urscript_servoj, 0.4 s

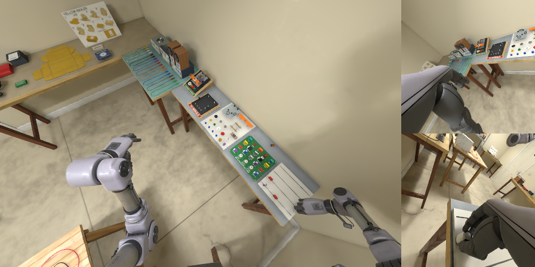R joints -28 55 63 106 -72 -135, 106 -576 45, 1 -1 -100, 2 100 -1, 19, tips 15 29 124, 22 63 125, 5 62 125, -11 40 63, -27 38 57. L joints 8 -1 139 2 -106 -9, 428 265 373, 7 6 -100, -99 15 -5, 96, tips 15 12 123, 26 -105 124, 5 -106 125, -16 -106 122, -40 -102 103. Torso joints 738. Base. Head -6 64. Camera 221 -6 930, 43 -4 -90, -10 -100 0
servoj([-0.4862, 0.9681, 1.0991, 1.8466, -1.2569, -2.3625]) # right
rq_move(206) # right
set_thumb([0.015, 0.029, 0.124]) # right
set_index([0.022, 0.063, 0.125]) # right
set_middle([0.005, 0.062, 0.125]) # right
set_ring([-0.011, 0.040, 0.063]) # right
set_little([-0.027, 0.038, 0.057]) # right
servoj([0.1373, -0.0163, 2.4216, 0.0303, -1.8564, -0.1608]) # left
rq_move(0) # left
set_thumb([0.015, 0.012, 0.123]) # left
set_index([0.026, -0.105, 0.124]) # left
set_middle([0.005, -0.106, 0.125]) # left
set_ring([-0.016, -0.106, 0.122]) # left
set_little([-0.040, -0.102, 0.103]) # left
set_torso([0.738])
set_base([0.000, 0.000, 0.0000])
set_head([-0.0994, 1.1220])

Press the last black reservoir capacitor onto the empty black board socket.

servoj([-0.6331, 1.0967, 1.2718, 1.9540, -1.1608, -2.1874]) # right
rq_move(245) # right
set_thumb([0.016, 0.041, 0.121]) # right
set_index([0.021, 0.055, 0.123]) # right
set_middle([0.005, 0.054, 0.122]) # right
set_ring([-0.011, 0.040, 0.058]) # right
set_little([-0.027, 0.038, 0.055]) # right
